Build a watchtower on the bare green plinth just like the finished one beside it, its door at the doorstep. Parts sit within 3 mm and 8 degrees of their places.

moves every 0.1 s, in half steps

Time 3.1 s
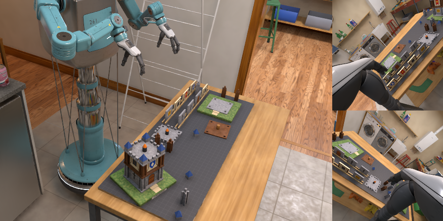C535 R476690597500600500583500444096t515488623i521606624m504606625e411647552 L517701680500600500417500556096t515512623i521394624m504394625e471689751

hold
R500504500e499514502 L500504500
R500514500e497540505 L500514500e501512503
R500528500e496566509 L500528500e503524503
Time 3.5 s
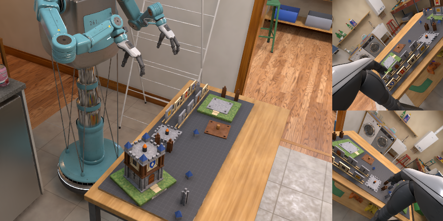C535 R476692597500600500583500444096t515488623i521606624m504606625e411650552 L517703680500600500417500556096t515512623i521394624m504394625e471690751

R500540500e498580510 L500540500e503534503
R500550500e497586512 L500550500e500542504
R500556500e495586511 L500556500e497544505
R500554500500500500500e498580510 L500552500e498544504
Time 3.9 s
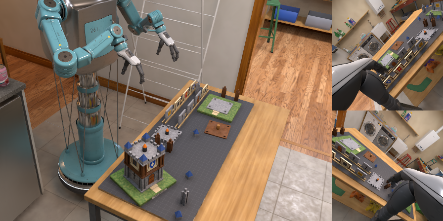C535 R476703597500600500583500444096t515488623i521606624m504606625e410668555 L517714680500600500417500556096t515512623i521394624m504394625e471698752

R500546500e500572509 L500546500e502542501
R502542501e503566508 L500542500e504542500
R500546500e503568508 L503548499502500501500e504542500
R500544500e501568507 L503550499501500503500e503542499
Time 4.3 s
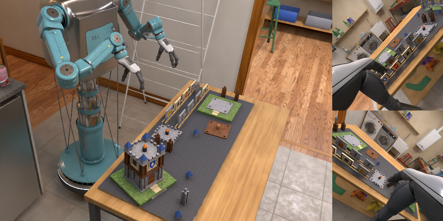C535 R476713597500600500583500444096t515488623i521606624m504606625e410683556 L518724680499600501417499556096t515512623i521394624m504394625e471708752

R500542500e503564508 L501548498501500503500e503542499
R500542500e503564508 L500548500501500503500e503542499
R500542500e503566508 L501550498e503544497
R500542500e504570511 L503552499501500503500e503544497
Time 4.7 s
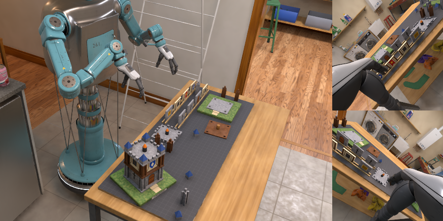C535 R476722597500600500583500444096t515488623i521606624m504606625e411697558 L518734680498600501417497556096t515512623i521394624m504394625e471717752

R500540500e504572515 L503550499503500503500e506544496
R500534500e508570517 L502542501e509542495
R500520500e509558518 L500526500e508532497
Re503536517 L500510500
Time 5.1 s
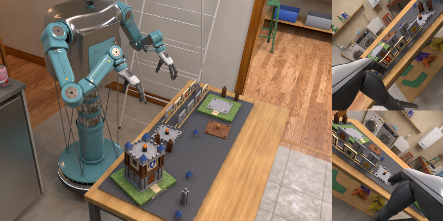C535 R476728597500600500583500444096t515488623i521606624m504606625e412711561 L518742680496600502417496556096t515512623i521394624m504394625e473725751

hold
hold
hold
hold
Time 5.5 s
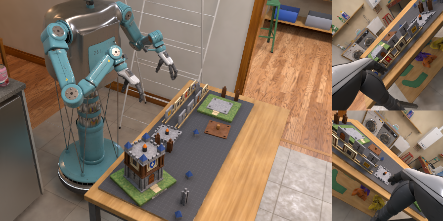C535 R476728597500600500583500444096t515488623i521606624m504606625e412713562 L518742680497600502417496556096t515512623i521394624m504394625e473725751

hold
hold
Ri501500500m501500500
Ri502500500m502500500
Ri502500500
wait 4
R503502495500502500500t500503501i500494501m500497500
R507504481500506500500t500508501i500488501m500491500
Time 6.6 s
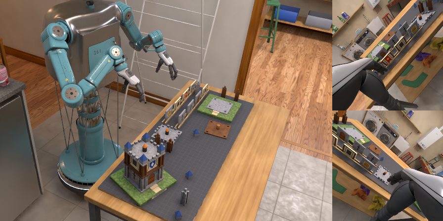C535 R476728596500600500582500443096t515488623i523604625m506606625e412713562 L518742680496600502417496556096t515512623i521394624m504394625e473725751

R516508452500514500500t500511501i501486501m500488500
R526514424500524500500t500512500i501488500m500488500
R534518403500530500500t500511500i500489500m500488500
R537520391498534499500t500512500i500489500m501488500
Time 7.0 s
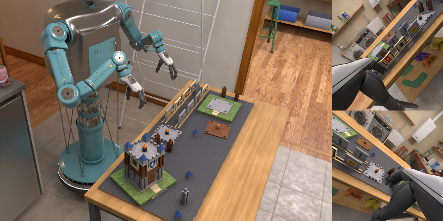C535 R481730582499600500573501431071t515503624i524587626m506591625e409712560 L518742680497600502417496556096t515512623i521394624m504394625e473725751

R539520386499536497500t500513500i500489500m501488500
R539518386499536497500t500512500i500488500m500488500
R538518385498534499500t500511500i500495500m500488500e511482490
R539520388498534499500t500509500i500494500m500495500e519480491
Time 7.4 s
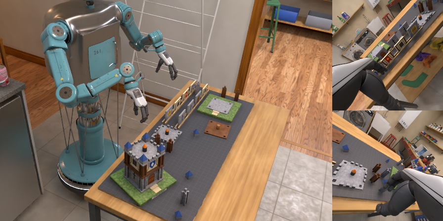C535 R489735558500600500553500415042t515517624i524574626m506575625e409709557 L518742680497600502417496556096t515512623i521394624m504394625e473725751

R535518400498532499500t500502500m500495500
R530514417501526498500t500503500
R518508447499518497500i500497499m500497499 L500500500
R510504474498508499500t500510499i499495499m500495499
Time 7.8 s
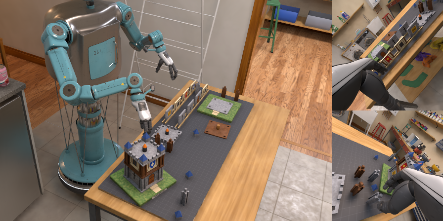C535 R495738540500600501535501407033t515522625i524570625m506571625e414706557 L518742680497600502417496556096t515512623i521394624m504394625e473726751

R504502491498502499500t500501500i500499500m500499500
Ri500502501m500501501
hold
Ri500502500m500501500
R500502500
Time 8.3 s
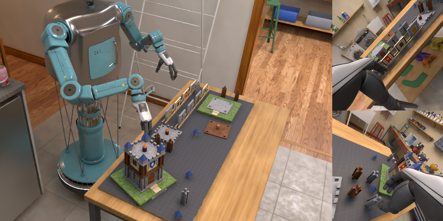C535 R495738539500600500535500406032t515523624i524570626m507570626e414705557 L518742680497600502417496556096t515512623i521394624m504394625e473726751

R502512501
R503528499500498500500
R502544501
R500552500
